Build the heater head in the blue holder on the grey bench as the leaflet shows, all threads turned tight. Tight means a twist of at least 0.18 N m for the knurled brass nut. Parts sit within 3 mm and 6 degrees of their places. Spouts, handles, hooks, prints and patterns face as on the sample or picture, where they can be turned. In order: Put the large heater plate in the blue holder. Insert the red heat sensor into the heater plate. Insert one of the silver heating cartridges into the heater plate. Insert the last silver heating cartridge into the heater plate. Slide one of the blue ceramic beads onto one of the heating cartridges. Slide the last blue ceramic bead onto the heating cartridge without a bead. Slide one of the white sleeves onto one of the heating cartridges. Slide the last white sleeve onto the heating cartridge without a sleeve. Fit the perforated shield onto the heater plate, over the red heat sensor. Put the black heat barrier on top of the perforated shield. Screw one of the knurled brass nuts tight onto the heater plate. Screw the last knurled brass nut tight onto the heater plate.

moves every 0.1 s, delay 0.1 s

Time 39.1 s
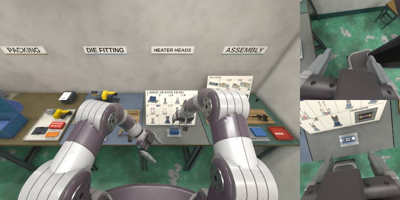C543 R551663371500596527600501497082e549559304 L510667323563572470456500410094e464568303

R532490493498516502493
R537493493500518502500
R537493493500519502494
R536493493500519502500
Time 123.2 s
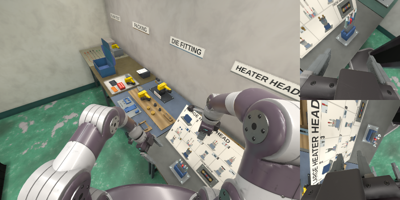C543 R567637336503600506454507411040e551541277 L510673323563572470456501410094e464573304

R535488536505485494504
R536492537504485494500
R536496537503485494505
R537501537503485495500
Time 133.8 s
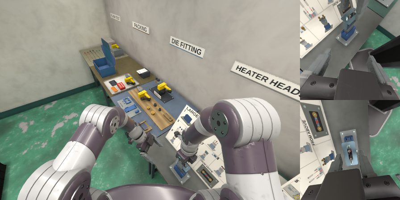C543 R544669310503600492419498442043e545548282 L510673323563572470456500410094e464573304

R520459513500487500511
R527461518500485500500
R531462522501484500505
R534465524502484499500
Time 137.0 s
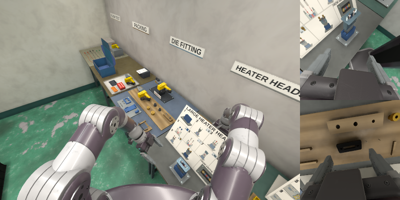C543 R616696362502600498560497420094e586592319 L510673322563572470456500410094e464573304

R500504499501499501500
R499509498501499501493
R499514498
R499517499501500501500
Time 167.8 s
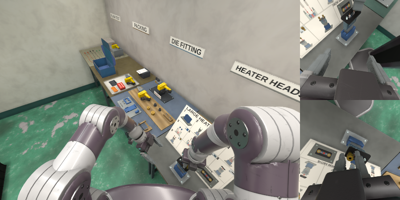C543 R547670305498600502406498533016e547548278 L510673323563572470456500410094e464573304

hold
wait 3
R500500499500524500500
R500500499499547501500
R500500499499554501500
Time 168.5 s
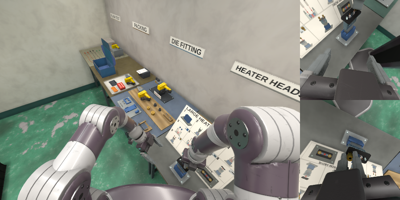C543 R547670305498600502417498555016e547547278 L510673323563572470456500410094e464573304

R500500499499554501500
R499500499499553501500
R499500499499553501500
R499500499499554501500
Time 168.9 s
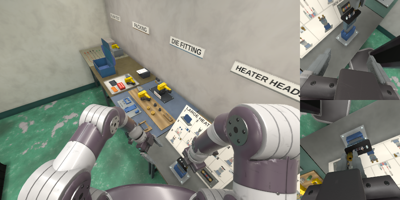C543 R547670305498600502485498599016e547547280 L510673323563572470456500410094e464573304

R499500499499554501500
R499500499499554501500
R499500499499554501500
R499500500499554502500
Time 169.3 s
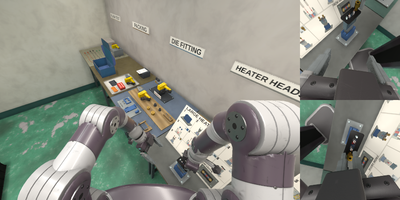C543 R547670305499600502563499578016e547546281 L510673323563572470456500410094e464573304

R499500500499555502500
R499500499499554501500
R499500499499555501500e500501498
R499500499499554502500
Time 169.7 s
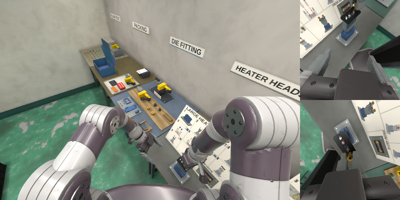C543 R547670305499600502600501505016e547546282 L510673323563572470456500410094e464573304

R499500499500553502500
R499500500499554501500
R499500500499555501500
R499500500499554501500
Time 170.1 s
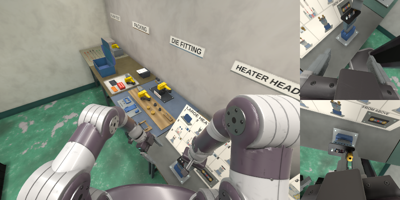C543 R547669305499600501571502429016e547545284 L510672323563572470456501410094e464573304

R499500499500553501500
R499500499500554501500
R500500500499555501500
R500500500499554502500
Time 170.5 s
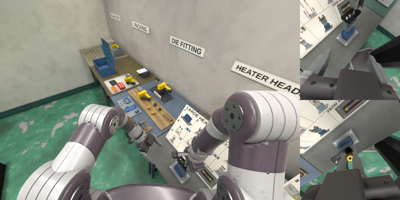C543 R547669305499600502495502400016e547544285 L510672323563572470456500410094e464573304

R499500499500554501500
R499500499500554501500
R499500499499555501500
R500500499499554501500
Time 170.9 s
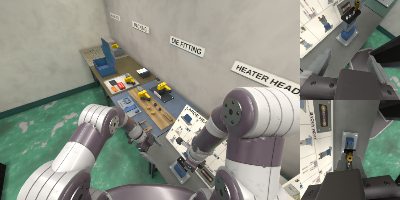C543 R547669305499600502430500429016e547544287 L510672323563572470456500410094e464573304

R500500499499551501510
R499500499500530501500
R499499499500511500500
hold
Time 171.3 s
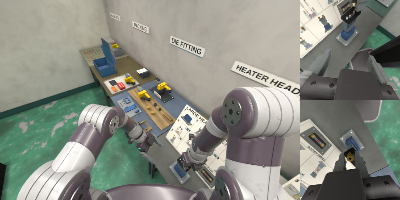C543 R547669305498600502400498490026e547544286 L510672323563572470456500410094e464573304

R500499499500496500500
R500500499500476500500
R500499499501456499500
R500499499501447499500
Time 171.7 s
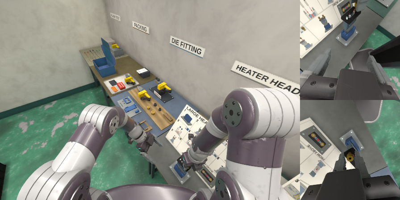C543 R547669305498600501406499466026e547544285 L510672323563572470456500410094e464573304

R499499499501446499500
R499499500501445499500
R500499500501446499500
R500500499501446499500
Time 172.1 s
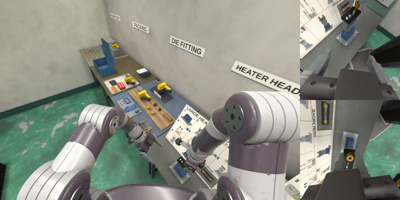C543 R547669305499600502462501408026e547545284 L510672323563572470456500410094e464573304

R500500499501446499500
R500499499500446499500
R500499499500446499500
R500499499501446499500
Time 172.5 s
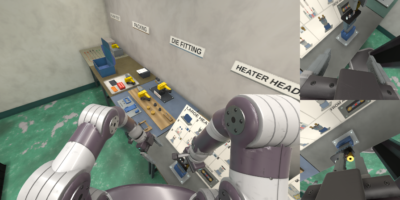C543 R547669305499600502543502410026e547545282 L510672323563572470456500410094e464573304

R499499499501446500500
R499500499500447499500
R500500499501446499500
R500499499501445499500
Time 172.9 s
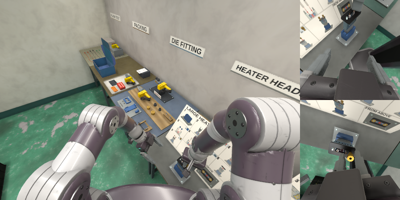C543 R547669305498600502595502470026e547546281 L510672323563572470456500410094e464573304

R500499500501445499500
R500500499501446499500
R500500499501447499500
R500499500501446499500
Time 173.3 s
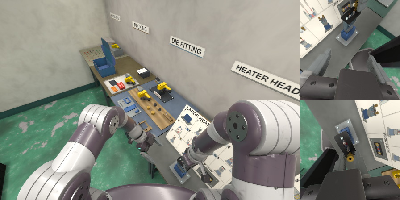C543 R547669305498600502586501551026e547546280 L510672323563572470456500410094e464573304

R500499499501446499500e500499502
R500499499501446499500
R500500499501446499500
R500500499501445499500
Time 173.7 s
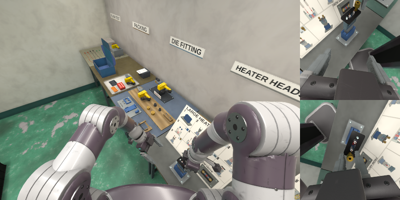C543 R547670305498600502530499595026e547547280 L510673323563572470456500410094e464573304

R499499499501445499500
R499499499501446499500
R500499499501446499500
R500499499501447499500
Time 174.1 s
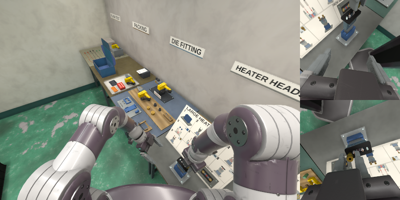C543 R547670305498600501441498580026e547548278 L510673323563572470456500410094e464573304

R500499499501449499500
R500499499501469499500
hold
R499500499500499500500
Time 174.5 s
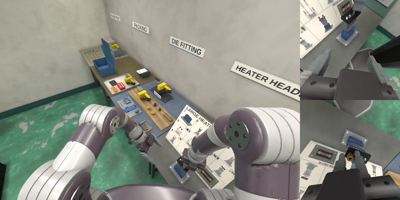C543 R547670305499600502406498533026e547548277 L510673323563572470456500410094e464573304

R500500499500500500474
R500499500
hold
hold
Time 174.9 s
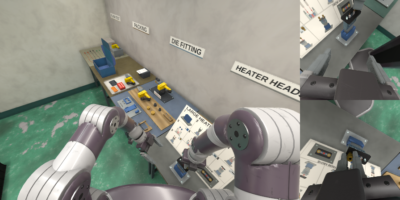C543 R547670305499600502406498533016e547548278 L510673323563572470456500410094e464573304

hold
hold
R500499499500523501500
R500499499500547501500
R499499499499554501500
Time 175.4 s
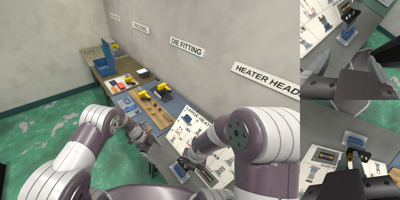C543 R547670305498600502423498564016e547548278 L510673323563572470456500410094e464573304

R499499499499554501500
R499499499499554501500
R499499499499554501500
R499499499500555501500
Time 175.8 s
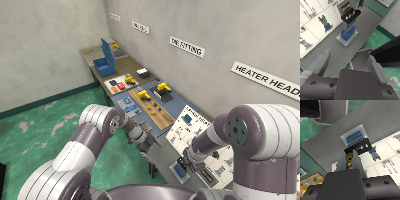C543 R547670305498600501495498600016e547547279 L510673323563572470456500410094e464573304

R499499499500555501500
R499499500499554501500
R500499500499554502500
R500499499500554501500
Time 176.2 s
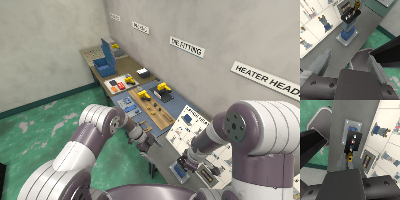C543 R547670305498600502571500570016e547547281 L510673323563572470456500410094e464573304

R499499499499554501500
R499499499499555501500
R499499499499555501500
R499499499499554501500
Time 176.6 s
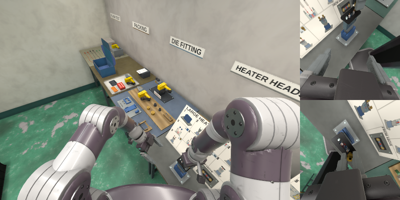C543 R547670305499600502600501494016e547546283 L510673323563572470456500410094e464573304

R499499499499554501500e500500499
R499499499500554501500
R499499499500555501500e501501497
R500499499499553502500
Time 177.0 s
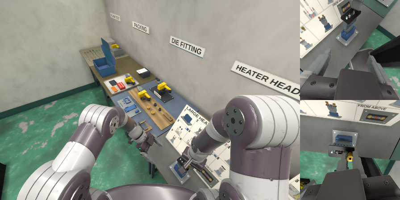C543 R547669305499600502563502422016e547545283 L510672323563572470456500410094e464573304

R500499499500554502500
R499499499500554501500
R499499499499554501500
R499499499499553501500
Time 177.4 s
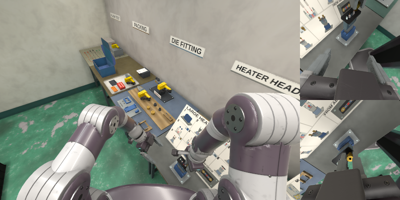C543 R547669305498600502484501401016e547545284 L510672323563572470456500410094e464572304

R499499499499554501500
R499499499499555501500
R499499499499555501500
R499499499500554501500
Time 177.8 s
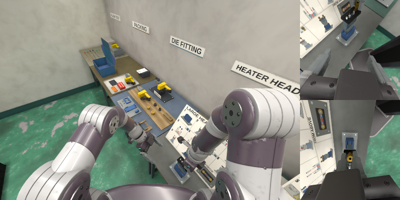C543 R547669305499600501417500445016e547544287 L510672323563572470456500410094e464572303

R499499499500550501510
R499499499500531501500
hold
hold
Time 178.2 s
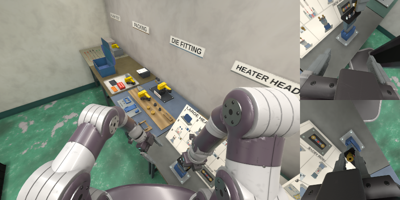C543 R547669305498600502400499491026e547544286 L510672323563572470456500410094e464572304

R500499500500496500500
R500499500500477500500
R500499499501457499500
R500499498501449499500
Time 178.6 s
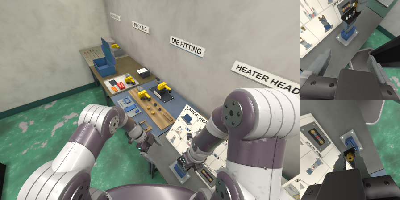C543 R547669305498600502409499458026e547544285 L510672323563572470456500410094e464572303

R499499499501447499500
R499500500501446499500
R500500499501446499500
R500499499501448499500
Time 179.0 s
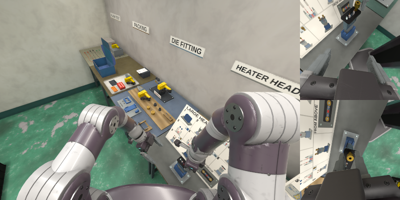C543 R547669305498600502470501405026e547545284 L510672323563572470456500410094e464572304

R500499499500447499500
R500499499500447499500
R500499500501447499500
R500499499501447499500
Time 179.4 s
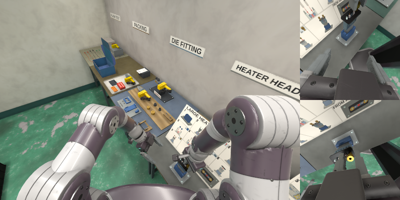C543 R547669305499600502550502413026e547545282 L510672323563572470456500410094e464572304

R499500498501447499500
R499499499501447499500
R500499499500447499500
R500499500500447499500
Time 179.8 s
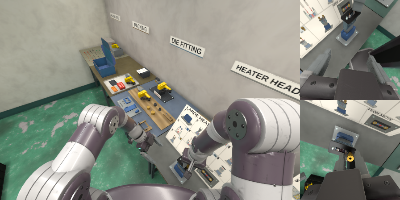C543 R547669305499600502597502477026e547546281 L510672323563572470456500410094e464572304

R500500500501447499500
R500500499501447499500
R500499499501447499500
R500499499501447499500
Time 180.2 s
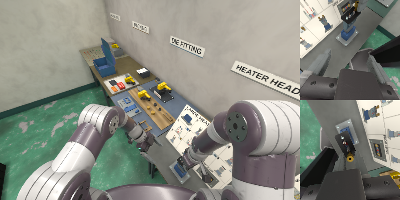C543 R547669305498600502583500555026e547546280 L510672323563572470456500410094e464572304

R500499499501446499500
R500499499500446499500e500499503
R500500499500447499500
R499500500501446499500
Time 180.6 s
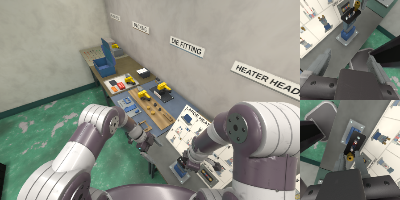C543 R547670305498600501526499597026e547547280 L510672323563572470456501410094e464573304

R499499499501446499500
R500499499501448499500
R500499499501447500500e501499503
R500499499501447500500
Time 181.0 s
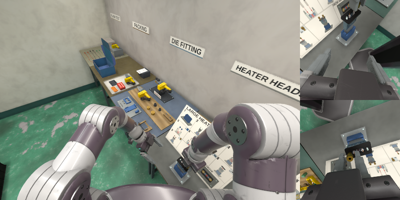C543 R547670305498600501439498579026e547547280 L510673323563572470456500410094e464573304

R500500500501450499500
R500500499501469499500
hold
hold
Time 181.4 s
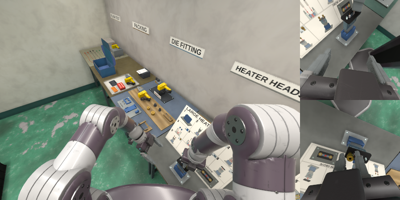C543 R547671305498600502409498541026e547548279 L510673323563572470456500410094e464574304

R499499500500500500474
hold
hold
R500499499
hold
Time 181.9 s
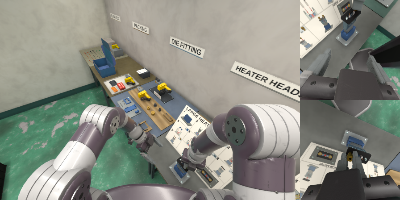C543 R547671305498600501409498541016e547548280 L510673323563572470456500410094e464574304

hold
R500499499500522500500
R500499499500543501500
R500499499499550501500
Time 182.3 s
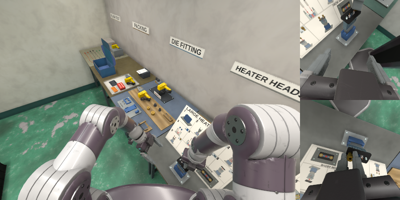C543 R547671305498600502421498561016e547548280 L510673323563572470456500410094e464573304

R499499499499549501500
R499499499499550501500
R499499499499551501500
R499499499499551501500
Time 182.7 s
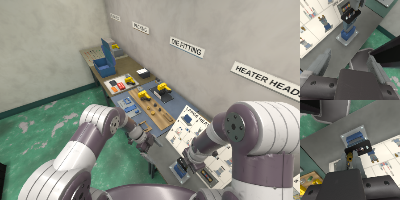C543 R547671305498600502486498599016e547547281 L510673323563572470456500410094e464573304

R499499499499550501500
R499499499499549501500
R499499499499550501500
R499499499499550501500e500501497
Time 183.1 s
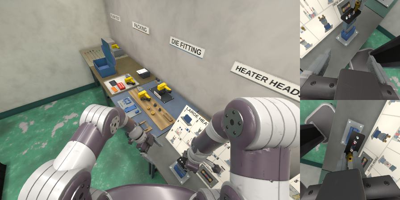C543 R547671305499600502551499586016e547547283 L510673323563572470456500410094e464573304

R499499499499550501500
R499499499500551501500
R499499499500551502500e501501499
R500499499499550502500
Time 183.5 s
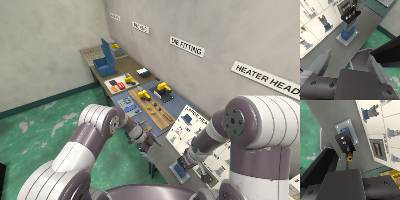C543 R547670305499600502599501516016e547546283 L510672323563572470456501410094e464573304

R499499499499550501500
R499499499499551501500
R499499499499550501500
R499499499499550501500
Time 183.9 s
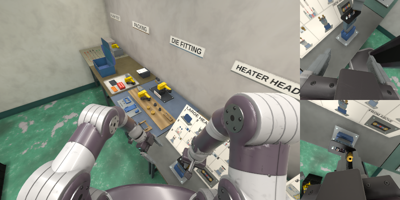C543 R547669305499600502582502443016e547545284 L510672323563572470456500410094e464573304

R499499499500550501500
R499499499500551501500
R499499499499550502500
R499499499500550502500
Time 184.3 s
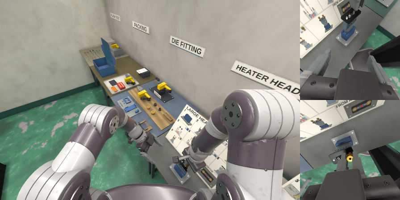C543 R547669305499600501519502402016e547544286 L510672323563572470456500410094e464573304

R499499499500550501500
R499499500499550501500
R499499500499546501500
R499499499500528501500
